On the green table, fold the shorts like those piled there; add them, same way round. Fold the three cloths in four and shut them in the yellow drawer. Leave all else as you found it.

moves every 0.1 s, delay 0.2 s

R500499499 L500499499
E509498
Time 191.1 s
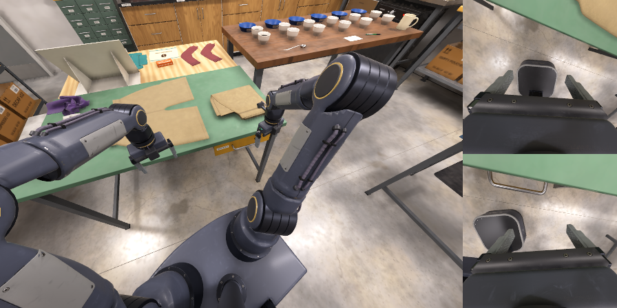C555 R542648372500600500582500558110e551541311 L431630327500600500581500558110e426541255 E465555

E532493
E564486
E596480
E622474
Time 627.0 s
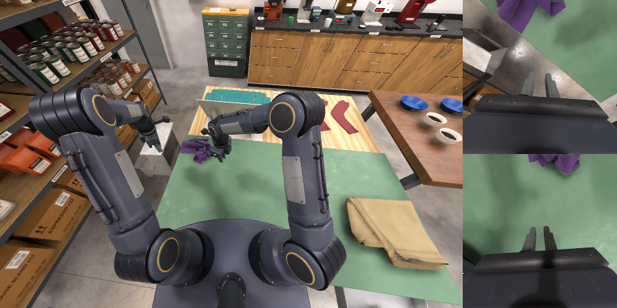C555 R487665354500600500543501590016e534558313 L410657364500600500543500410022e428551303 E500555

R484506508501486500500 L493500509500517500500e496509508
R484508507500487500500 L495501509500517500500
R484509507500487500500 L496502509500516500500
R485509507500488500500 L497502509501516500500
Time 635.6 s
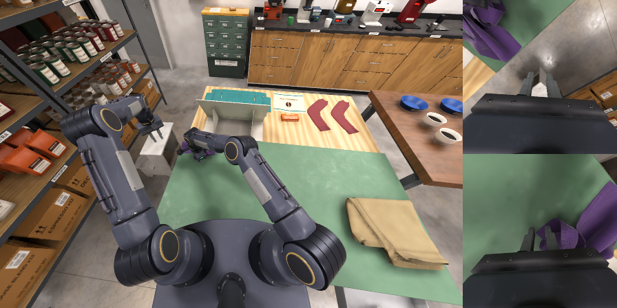C555 R452699373497600504445495584021e508606325 L400663384501600500423500437026e416570315 E500555

R500503500501500501496
R500503501
R500503500501500501497
R500503501
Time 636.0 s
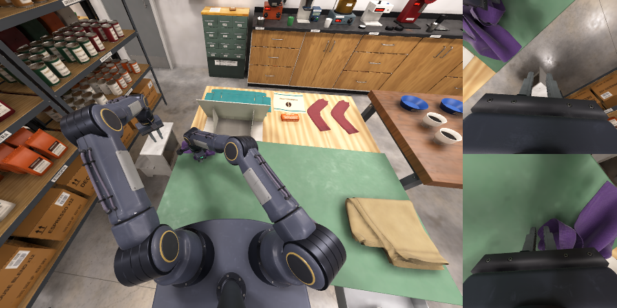C555 R452699374497600505445494584015e508606325 L400663384501600500423500437026e416570315 E500555

R500503500501500500500
hold
hold
hold
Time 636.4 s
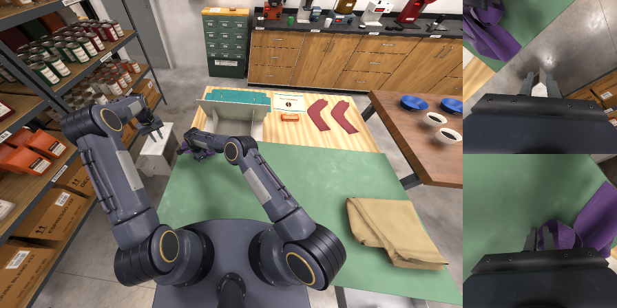C555 R451699374497600506445493583012e508606325 L400663384501600500423500437026e416570315 E500555

R500502500501500501497
hold
R500502501501500501496
R500502501502500501500
R501501500502500501497
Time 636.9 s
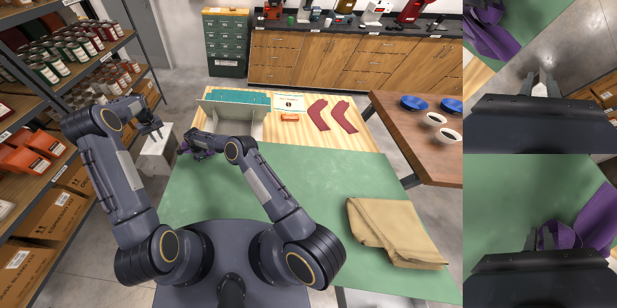C555 R451699374496600506445493583011e508606325 L400663384501600500423500437026e416570315 E500555

hold
R501502499501500501500
hold
R501502499
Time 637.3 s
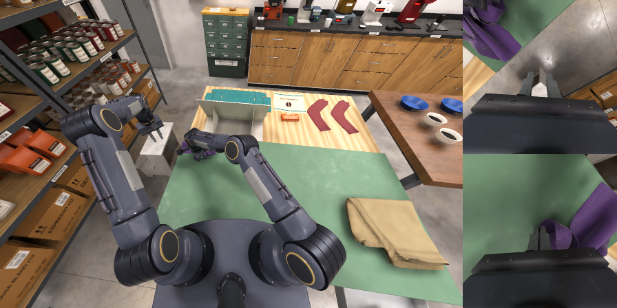C555 R451699375495600508445490583002e508605325 L400663384501600500423500437026e416570315 E500555

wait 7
R501499499
R501500499
hold
R502500498
hold
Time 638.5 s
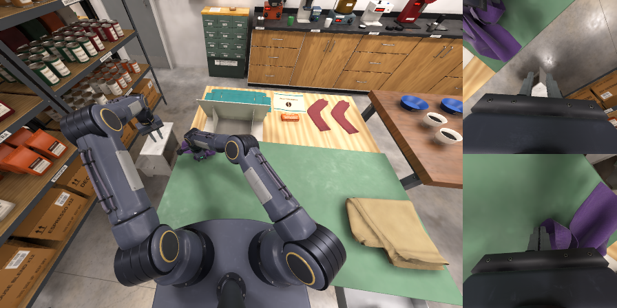C555 R451698375494599509445490583002e508604325 L400663384501600500423500437026e416570315 E500555

hold
R502498498
R502495496
R502494496
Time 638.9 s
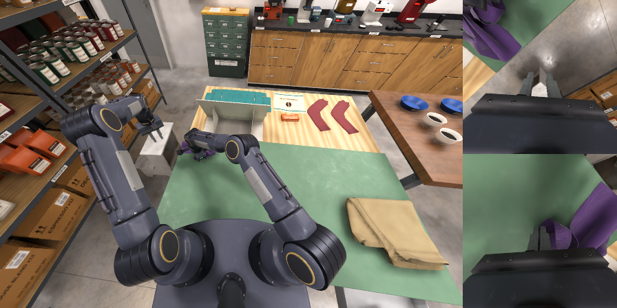C555 R451698375494599509445490583002e509604325 L400663384501600500423500437026e416570315 E500555

R502493497
R503493497
R503494497
R502496497
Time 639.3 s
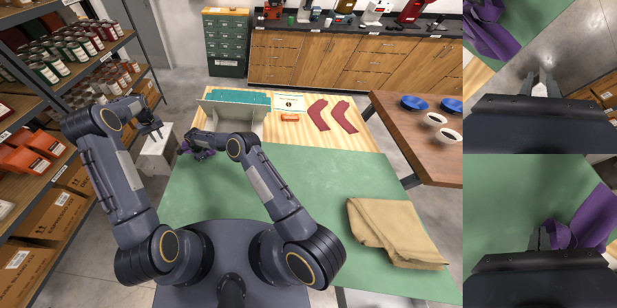C555 R452696374494599509445489583002e509601325 L400663384501600500423500437026e416570315 E500555

hold
hold
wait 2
R504497494499502499500
R506495490498504499500
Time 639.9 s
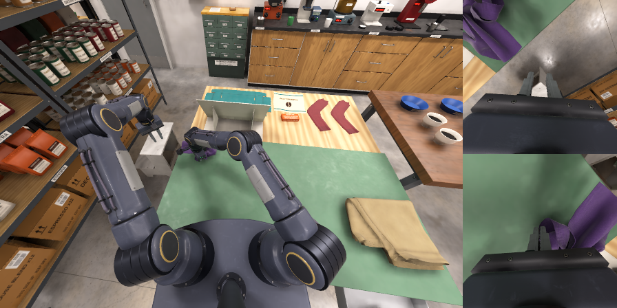C555 R452695373494599509445490583002e510599325 L400663384501600500423500437026e416570315 E500555

R507495488497505499500
R508495488496505498500
R507495488496504498500
R507495488497504498500
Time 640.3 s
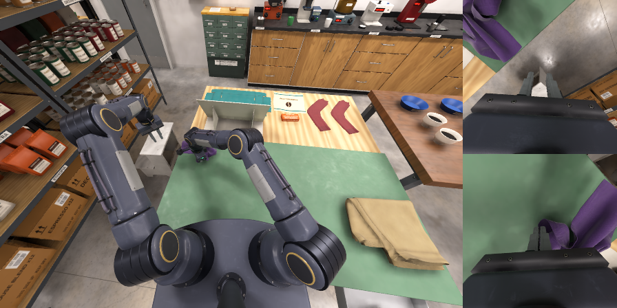C555 R454694369497600505450494587002e511596325 L400663384501600500423500437026e416570315 E500555

R508494489498504498500
R509494489498504499500
R509495490499504500500
R510496492499504500500
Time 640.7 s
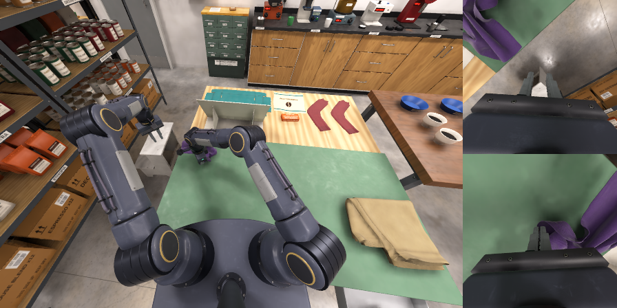C555 R457692365500600502455498589002e512593324 L400663384501600500423500437026e416570315 E500555

R511496492499504500500
R511495492500504500500
R510495492500503500500
R509496491500503500500
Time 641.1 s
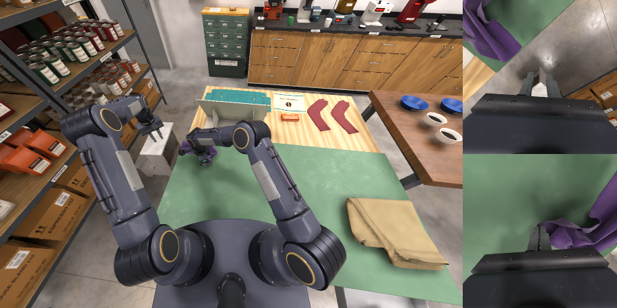C555 R462690361500600500461500592002e516586324 L400663384501600500423500437026e416570315 E500555

R510496492500504500500
R510495492500503500500
R507496495500502500500
hold
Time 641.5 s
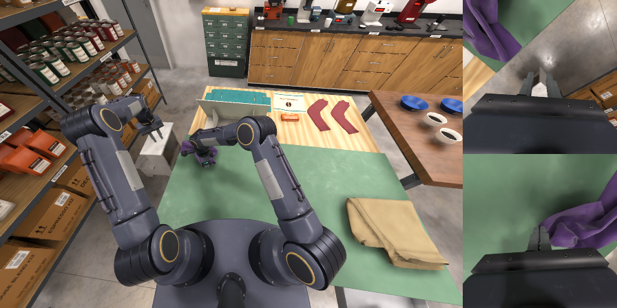C555 R465689358500600500466500594002e518583323 L400663384501600500423500437026e416570315 E500555

hold
hold
hold
L511511501501497500500
L520524504501494499500
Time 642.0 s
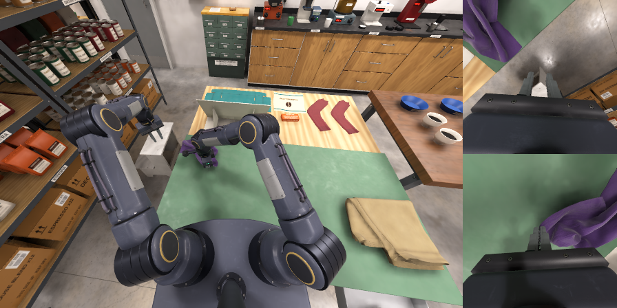C555 R467688357500600500467500594002e519581323 L400663384501600500423500437026e416570315 E500555

L524529506501493499500
L523528506502493499500
L524529505502493499500
L523528504501493500500
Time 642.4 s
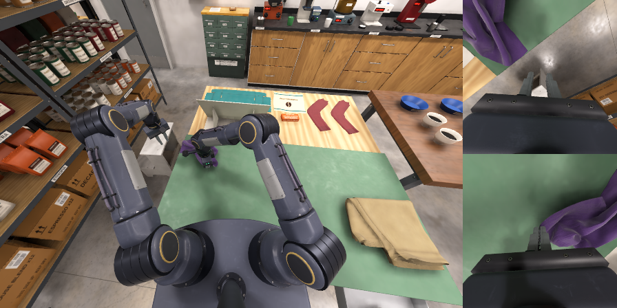C555 R467688357500600500467500594002e519581323 L408673387502600501428502430026e419575320 E500555

L519525504501495500500
L514521503
L509518501
L508517500
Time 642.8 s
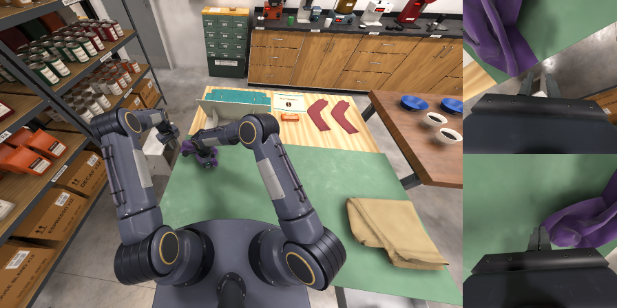C555 R466688357500600500467500594002e518581323 L416684389502600503434503425026e422579323 E500555

L507517501
L507516500
L504509500
hold
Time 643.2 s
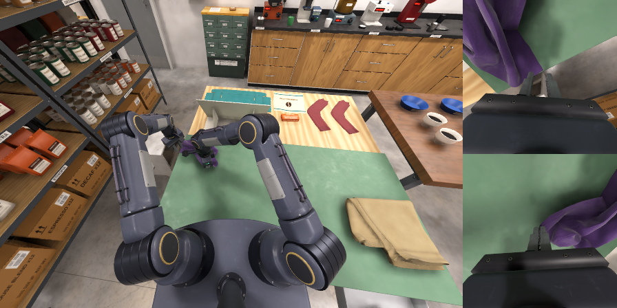C555 R466688357500600500467500594002e518581323 L420693390502600503434504425026e424586327 E500555

L501498499
hold
L501499499
L501501499500499500500
L500504499
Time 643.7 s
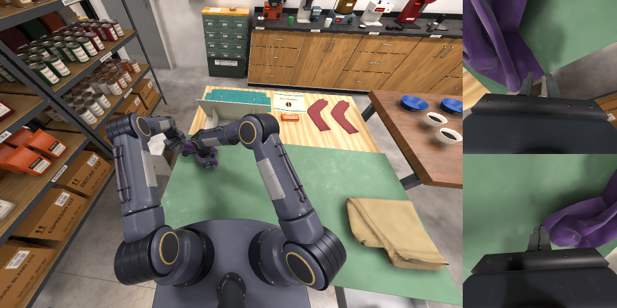C555 R466688357500600500467500594002e518581323 L420695390502600503434504425026e424586327 E500555

L500505498
L501504498
L501503499
L501502499
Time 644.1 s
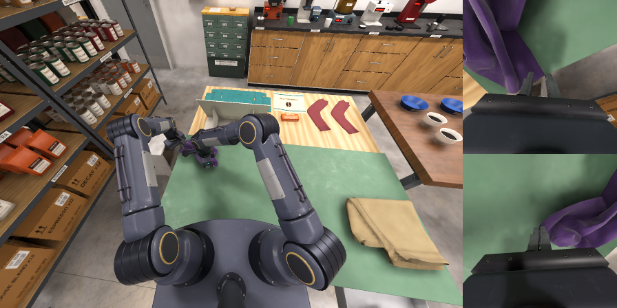C555 R466688357500600500467500594002e518581323 L420697390502600503435504424026e424587328 E500555

L501502499
L501503499
L501503499
L501499499
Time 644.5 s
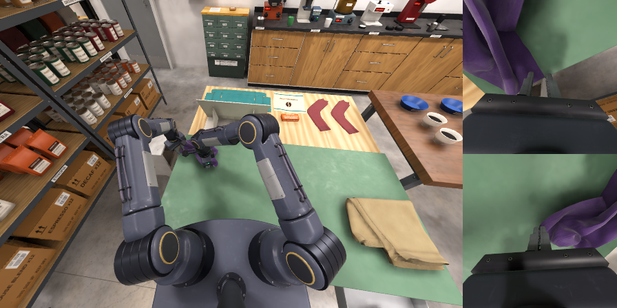C555 R466688357500600500467500594002e518581323 L420698389502600503435504424026e424589328 E500555

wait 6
L501500499
L501502499
hold
L501503499
hold
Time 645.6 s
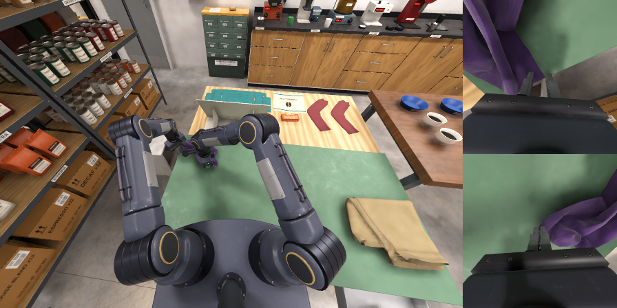C555 R466688358500600500467500594002e518581323 L420699390502600503435504424026e424589328 E500555

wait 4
L501503499500500500497
hold
L502502500501500499495
L502502500
L502502500501500500497
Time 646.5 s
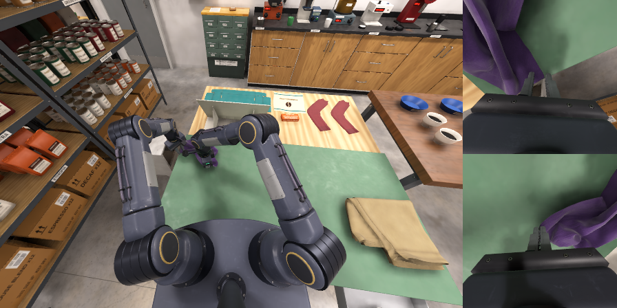C555 R466688358500600500467500594002e518581323 L420699390503600503435505424020e423589328 E500555

L502503500501500500500
L503502501501500499497
hold
L503502501501500499497
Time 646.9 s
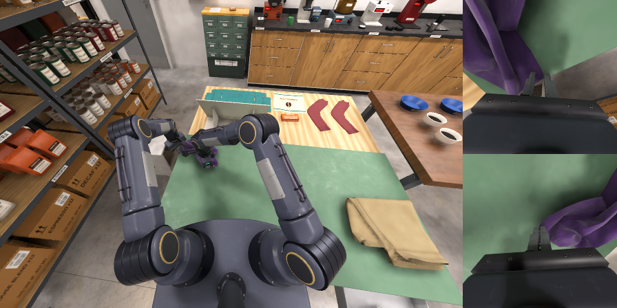C555 R466688358500600500467500594002e518581323 L421699391504600505435506424015e423589328 E500555

hold
L502503500501500499497
L503502500
hold
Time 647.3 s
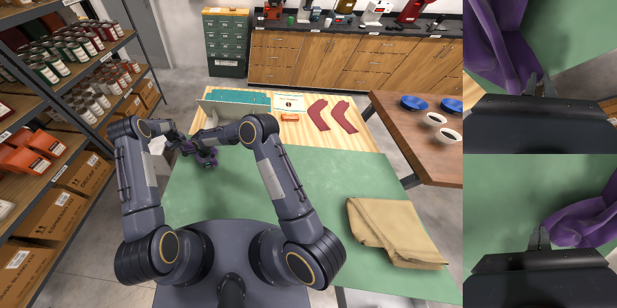C555 R466688358500600500467500594002e518581323 L421699391505600506435507424010e422589328 E500555

hold
L502502500501500500497
hold
L501502499501500499500
hold
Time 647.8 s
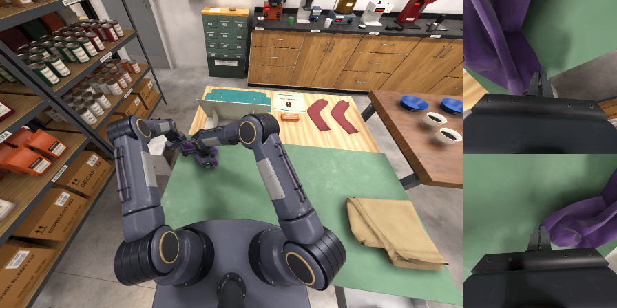C555 R466688357500600500467500594002e518581323 L421699391505600506435508424004e422589328 E500555

L502501499501500499495
L502501500
L501501499501500499500
L501502499
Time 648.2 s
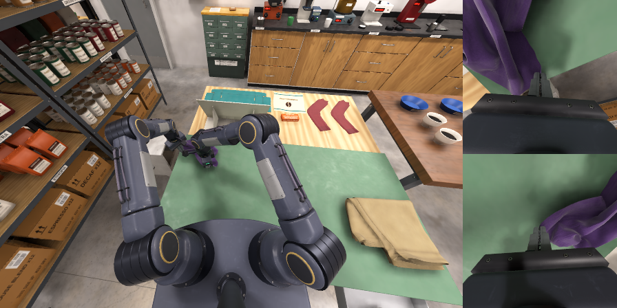C555 R466688357500600500467500594002e518581323 L422699392507599508435510424002e422589327 E500555

hold
L501501499
hold
L501502499
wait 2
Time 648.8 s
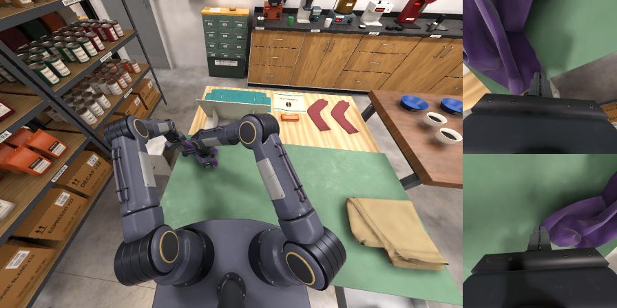C555 R466688357500600500467500594002e518581323 L422699392507599509435511425002e421589327 E500555

R501498499 L501499499
L501496499
R501497499 L501494499
R502496499 L501491498
R505490498501501502500 L504484496498498500500
R509485498502502504500 L506477494496497499500
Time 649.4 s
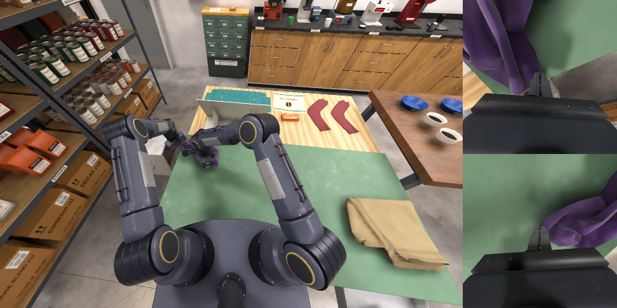C555 R467687357500600500467500594002e519580323 L422697391507599508435511425002e421587326 E500555

R512482498502503504500 L507474493495497498500
R513482498501503504500 L508474493494496498500
R513481498501503504500 L508473494494496498500
R513481498502503505500 L508473493495496499500
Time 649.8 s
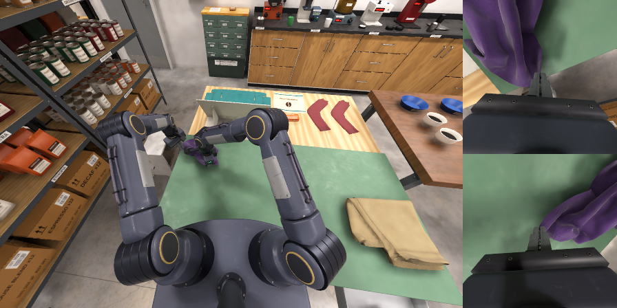C555 R470681357495600503470496595002e526572321 L424688389509600503439508421002e422581325 E500555

R513480498502503505500 L509473492495496498500
R514480499501503504500 L510474492495496498500
R517479500501504505500 L512474493496495497500
R521477500500504506500 L515473493497494495500
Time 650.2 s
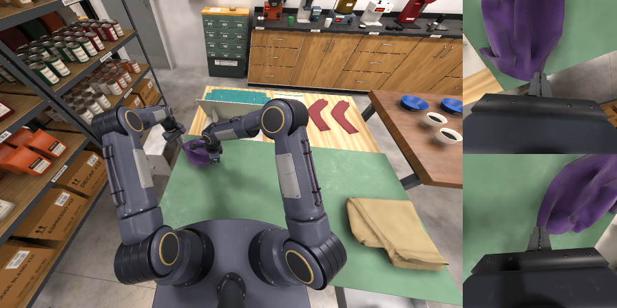C555 R475674357489599505475492596002e532566319 L427677387512599496443504418002e423577323 E500555

R522476500500503506500 L518474492497494495500
R521476501500503506500 L518474492497495495500
R522475501500504506500 L517473492497494495500
R522476501500504505500 L516474492497494495500
